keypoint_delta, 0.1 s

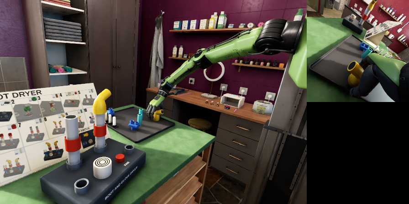R 46 405 997, 1 100 0, -70 0 -72, 59, tips 15 10 124, 21 83 125, 4 84 126, -13 84 122. Base. Camera 431, 2 30 96, 100 -7 0

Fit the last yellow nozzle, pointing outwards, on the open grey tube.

R501502499497499497502500505t500500500i500500500m500500500r500500500 B500500500
